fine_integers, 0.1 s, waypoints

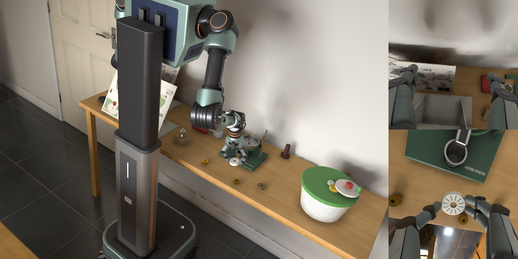R 195 -333 853, 13 -10 -99, 35 -93 14, 43, tips 0 -31 146, 12 29 147, -12 29 147. L 441 259 1162, 50 2 -87, 5 -100 0, 126, tips 0 75 145, 12 -74 147, -12 -74 147. Base. Camera -1003 -882 1862, 69 46 -55, 60 -79 10
19528,-33263,85289,29671,5478,1693,4346,0,-3130,14579,1152,2931,14679,-1152,2922,14678,44113,25941,116213,-30220,-700,-8058,12610,0,7514,14544,1152,-7408,14653,-1152,-7408,14653,0,0,0

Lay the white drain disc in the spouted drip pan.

21132,-32521,87859,28621,5860,3024,3988,0,-2906,14550,1151,2889,14647,-1151,2847,14634,44050,25997,116217,-30248,-714,-7925,12610,0,7516,14543,1152,-7410,14652,-1152,-7410,14652,3,-5,-4
